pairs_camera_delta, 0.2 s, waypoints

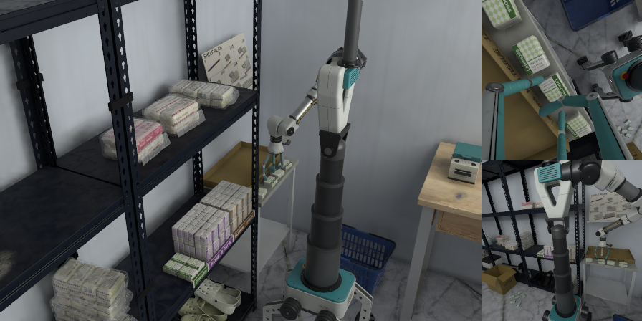R 176 78 2705, 0 87 49, 5 48 -87, 78, tips 0 -47 200, -31 -18 157, -47 27 200. Base. Camera 2117, 0 -87 -49

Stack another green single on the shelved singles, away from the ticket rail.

position x=+1 y=+19 z=+11 rotation rx=+0.4 ry=+0.7 rz=-0.2 grip=-1 thumb thumb_x=+0 thumb_y=-1 thumb_z=+0 index index_x=+0 index_y=+0 index_z=+0 middle middle_x=-1 middle_y=+0 middle_z=+0 | base forward=+0 left=+0 turn_left=+0.0
